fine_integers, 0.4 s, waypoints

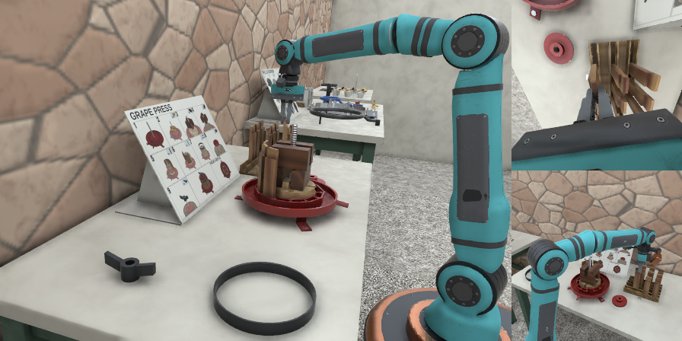R 620 -352 192, 0 0 -100, 100 6 0, 8. Base. Camera 465 961 418, 18 -94 -30, -98 -20 5
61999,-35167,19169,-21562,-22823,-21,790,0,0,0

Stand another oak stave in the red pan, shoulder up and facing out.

63511,-26898,21753,-10303,-29668,-8,0,0,-2,-1
